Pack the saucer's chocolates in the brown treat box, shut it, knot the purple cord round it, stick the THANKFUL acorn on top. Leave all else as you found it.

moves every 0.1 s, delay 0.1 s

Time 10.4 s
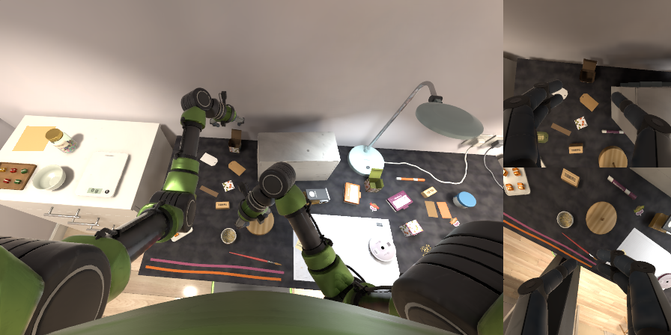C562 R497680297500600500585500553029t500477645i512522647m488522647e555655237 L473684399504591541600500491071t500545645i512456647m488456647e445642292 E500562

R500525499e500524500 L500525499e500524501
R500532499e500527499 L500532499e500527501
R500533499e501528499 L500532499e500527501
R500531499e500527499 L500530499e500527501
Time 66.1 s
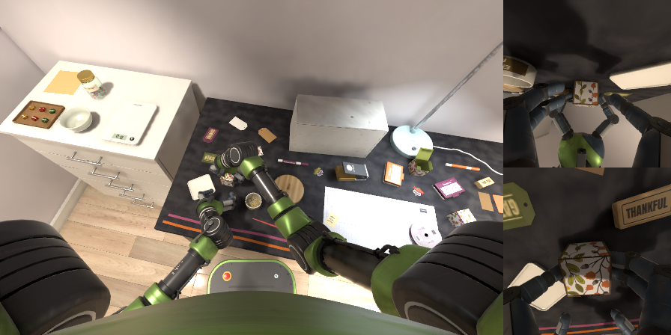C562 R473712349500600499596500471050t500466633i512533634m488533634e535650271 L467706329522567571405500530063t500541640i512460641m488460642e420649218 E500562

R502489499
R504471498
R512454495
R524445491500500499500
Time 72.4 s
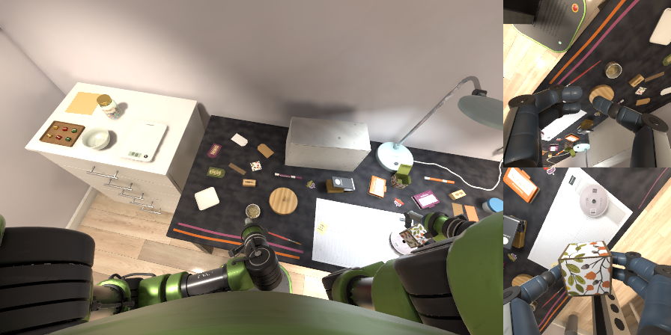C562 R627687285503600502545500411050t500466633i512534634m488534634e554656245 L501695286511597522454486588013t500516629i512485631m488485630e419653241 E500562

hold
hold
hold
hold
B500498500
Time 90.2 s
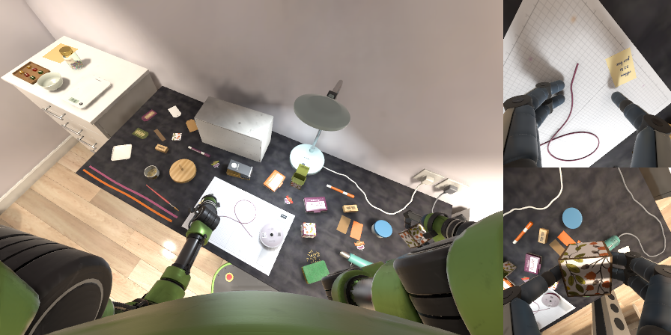C562 R627687285503600502545501411050t500466633i512534634m488534634e554655246 L453748326498599512488488599070t500545646i512458647m488458647e436654229 E500562

L497503505i500493501m500493501
L497502505t500499500i500494499m500494499
L497501505t500494499i500502498m500502498
L498499505t500490499i500507498m500508498
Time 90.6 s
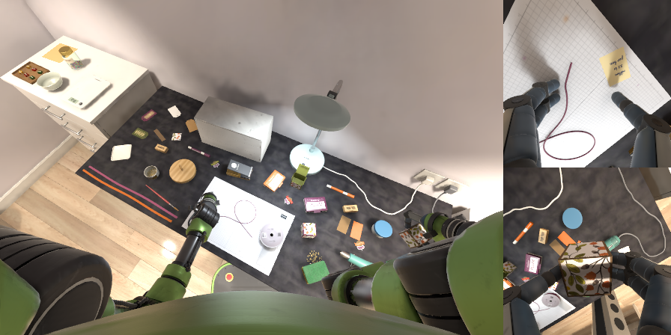C562 R627687285503600502545501411050t500466633i512534634m488534634e554655245 L453748327498599512488488599077t500545646i512451648m488451648e436654230 E500562

L500490505502499500500t500487498i500512499m500512499
L503481504t500487497i500512499m500512499
L507479503499500500500t500501490i500504493m500504492
L511484503498500500500t500500486i500508484m500508484
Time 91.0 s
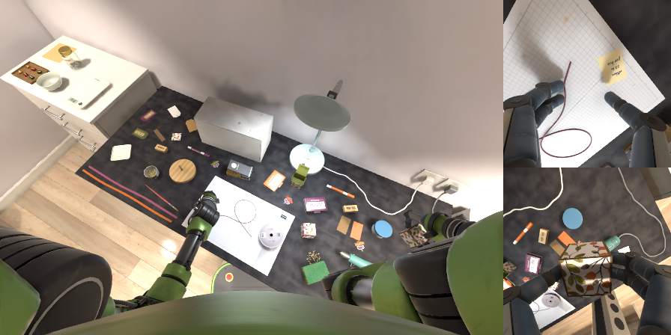C562 R627687284503600502545500411050t500466633i512534634m488534634e554655245 L453745329498599513487487598054t500532644i512461646m488461646e436654229 E500562

L514491505497500500500t500500488i500506486m500506486
L517495506497500499500t500493493i500508490m500508491
L518497507497500499500t500491498i500509497m500509497
L518497506496500499500t500488499i500511499m500512499
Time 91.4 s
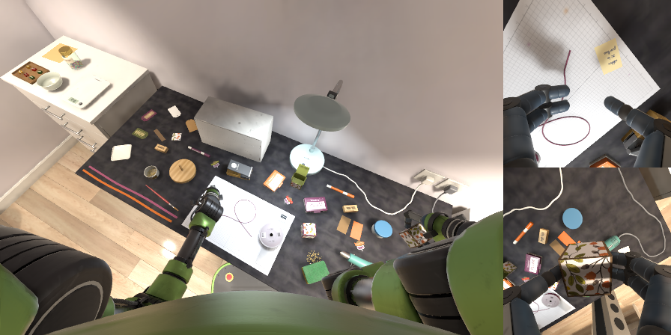C562 R627687285503600502545500411050t500466633i512534634m488534634e554655245 L457741331498599511487489599043t500530630i512470631m488470631e436654232 E500562

L517497506t500489500i500512500m500512500
L517496506497501500500t500497498i500502499m500502499
L517497505496501500500t500493497i500505498m500505498
L518497506496501499500t500499500i500501500m500501500
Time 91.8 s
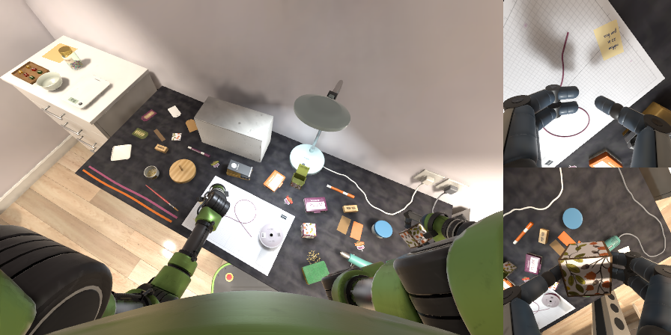C562 R627687284503600502545500411050t500466633i512534634m488534634e554655245 L463740332498600507487493599019t500518629i512481630m488482630e437655236 E500562

L518497506496500499500t500496499i500504499m500504499
L517497506497500499500t500495498i500505499m500505499
L517497506497500499500t500501501i500500501m500500501
L517497506497500499500t500498500i500502500m500502500
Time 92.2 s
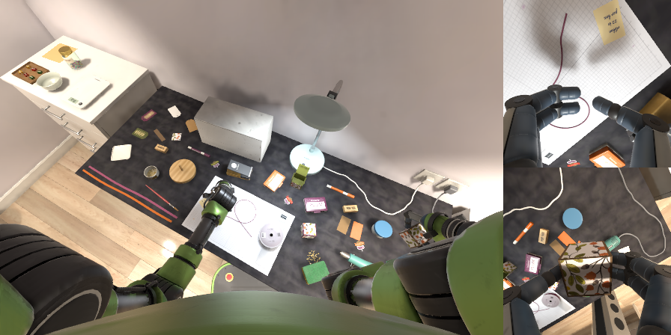C562 R627687284503600502545500411050t500466633i512534634m488534634e554655245 L469740335499600502487497599013t500514627i512484629m488485629e439655241 E500562

L518497506496500499500t500503503i500500502m500499502
L518497506496501499500i500500501m500500501
L517496506496501499500
L517497506t500501500
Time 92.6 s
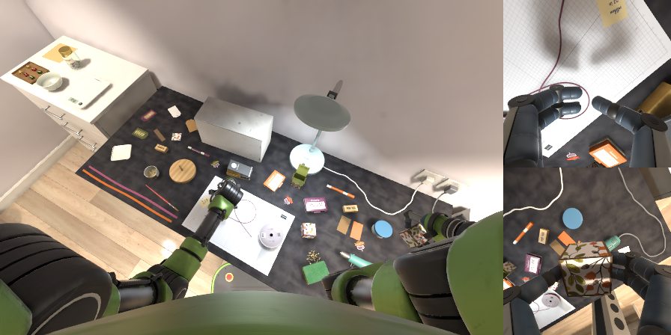C562 R627687284503600502545500411050t500466633i512534634m488534634e554655245 L475739337500600498487501599013t500515629i512485631m488485631e441655247 E500562

L517497506497500500500
L517498505497500500500
L516501505497500500500
L514506505497500499500
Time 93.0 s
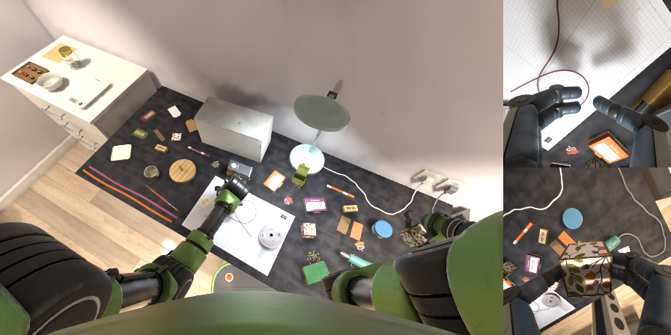C562 R627687284503600502545500411050t500466633i512534634m488534634e554655245 L481738339500600495488505599014t500516629i512485631m488485631e444655252 E500562

L510517504
L506525502498500499500
L503523500
hold
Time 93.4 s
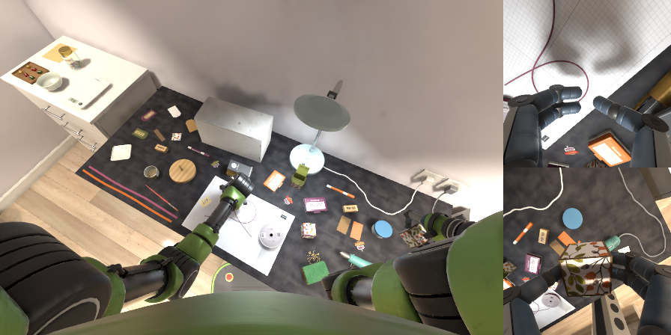C562 R627687284503600502545500411050t500466633i512534634m488534634e553655245 L485742340500600492488508599014t500516629i512485631m488485631e447654257 E500562

hold
hold
hold
hold
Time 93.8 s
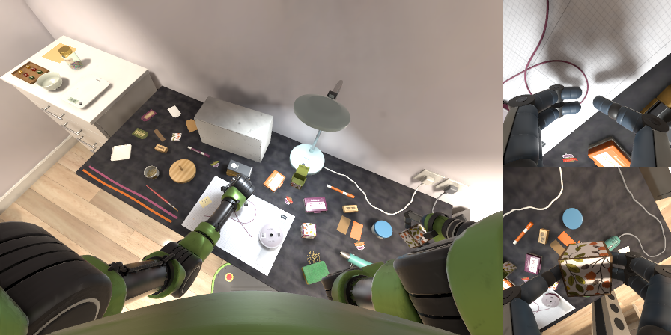C562 R627687284503600502545500411050t500466633i512534634m488534634e554655245 L485746340500600491488509599014t500516629i512485631m488485631e448654259 E500562

L499509499
L499518498501501499500
L499523498
L500521499t500496500i500504500m500504500
L499514500500500500500t500495500i500505500m500505500
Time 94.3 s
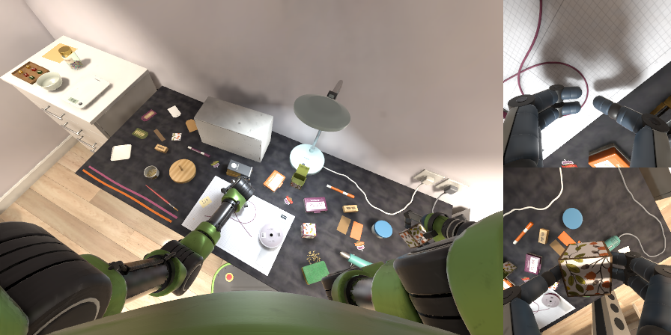C562 R627687284503600502545500411050t500466633i512534634m488534634e554655245 L485750340501600491489509599014t500516629i512485631m488485631e449654260 E500562

L499507501i500505500m500505500
L499502502t500496501i500505500m500505500
L498502502t500496501i500505500m500505500
L498502502i500505500m500505500
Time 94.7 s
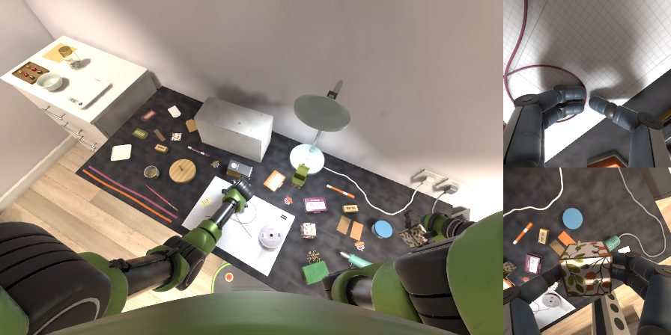C562 R627687284503600502545500411050t500466633i512534634m488534634e553655245 L485754341501600492489508599003t500510628i512490631m488490631e450653263 E500562

L498502502t500496501i500505500m500505500
L498501502t500496501i500505500m500505500
L498501502i500505500m500505500
L498501502t500496501i500505500
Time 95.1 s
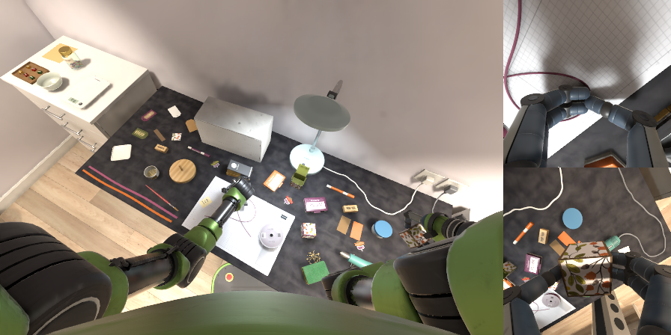C562 R627687284503600502545500411050t500466633i512534634m488534634e553655245 L485754342501600492489508599000t500505629i512495631m488495631e451653264 E500562

L498502502t500498498i500503498m500503498
Lt500494496i500506496m500507496
Lt500491493i500509494m500509494
hold
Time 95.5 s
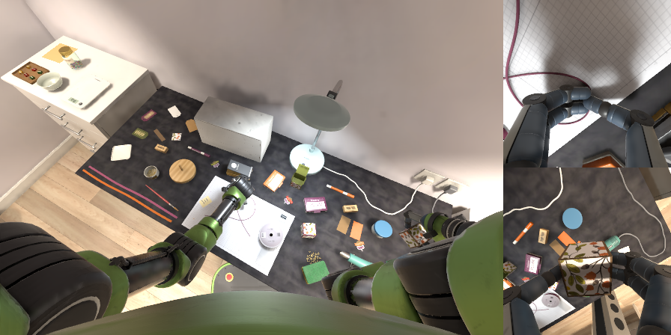C562 R627687285503600502545501411050t500466633i512534634m488534634e553655245 L485754343501600492489509599000t500504628i512496630m488497631e451652265 E500562

Lt500492495i500508496
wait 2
L499490498500499500500
L497479495501496500500
L492464488503487501500
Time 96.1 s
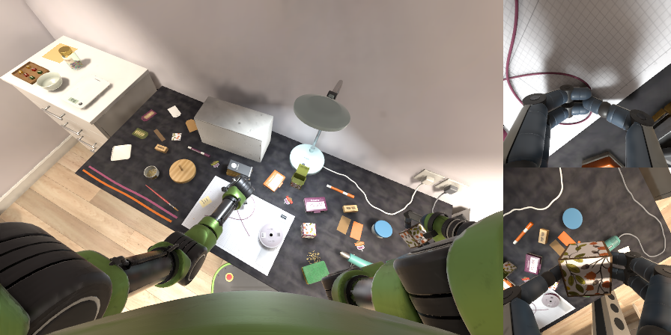C562 R627687284503600502545500411050t500466633i512534634m488534634e553655245 L485753343501600491488509599000t500503628i512497630m488498630e451652265 E500562

L485455480505476502500
L480453474506466502500
L478458471505460502500
L477469470504455501500
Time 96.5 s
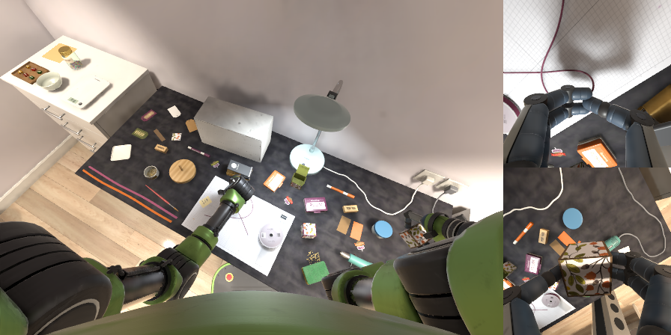C562 R627687284503600502545500411050t500466633i512534634m488534634e554655245 L481741338501600496467504594000t500503628i512498630m488498630e445655254 E500562

L476480470502452501500
L475490470501449501500
L474496469500448501500
L474499469499448502500
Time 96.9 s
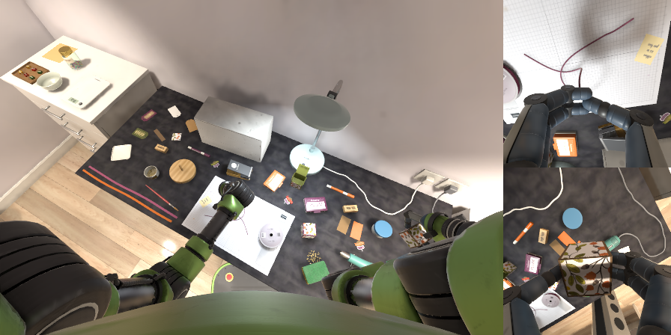C562 R627687284503600502545500411050t500466633i512534634m488534634e554655245 L474733329501600500424501565000t500503628i512498630m488498630e441655247 E500562

L475503469499448503500
L477509470498452506500
L479517473497456509500
L483527478496463514500
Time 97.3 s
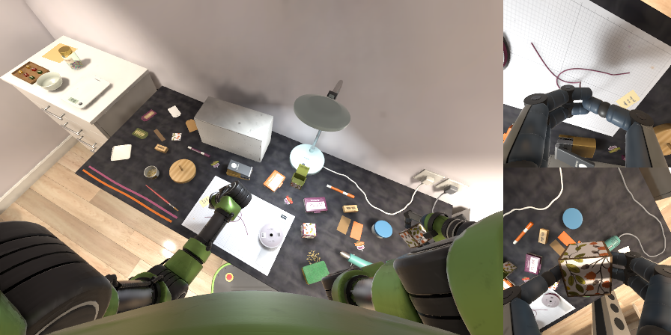C562 R627687284503600502545500411050t500466633i512534634m488534634e554655245 L466733319499600500401499513000t500503628i512498630m488498630e441655246 E500562

L486536481495468518500
L489540484495473521500
L490540485495477522500
L492529489497483517500
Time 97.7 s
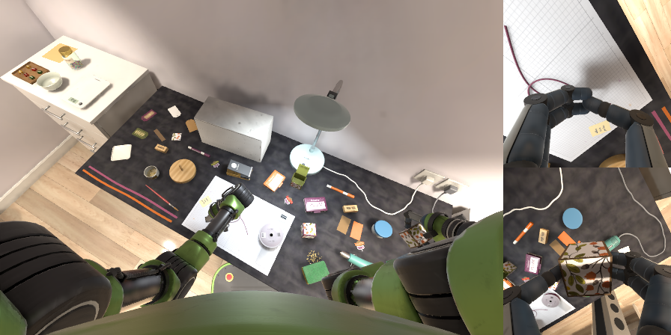C562 R627687284503600502545500411050t500466633i512534634m488534634e554655245 L461744312482598492405481474000t500503628i512498630m488498630e447655255 E500562

hold
L497505496499496504500
L498501497
hold
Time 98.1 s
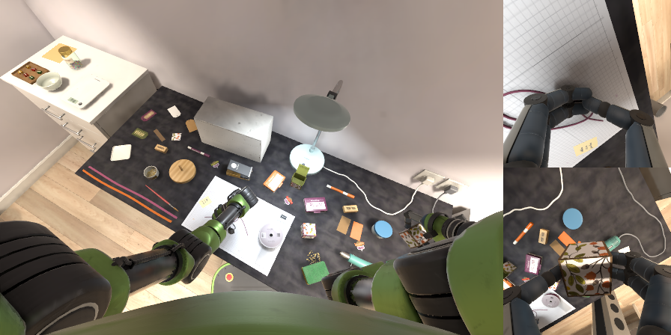C562 R627687284503600502545500411050t500466633i512534634m488534634e553655245 L458751309469594486414466461000t500503628i512498630m488498630e454652266 E500562

hold
hold
L498500499m500507496
L497500498t500496498i500503498m500503498
